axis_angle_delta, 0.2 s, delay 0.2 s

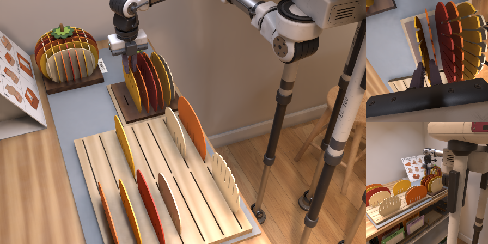R 675 -224 162, 0 0 -100, -100 -1 0, 13. Base. Camera 926 901 1016, -26 -68 -69, -94 35 1

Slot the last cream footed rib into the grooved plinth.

position: -0.2 0.6 4.4; rotation: 0.69 -0.69 -0.22 0.1
base: 0.0 0.0 0.0
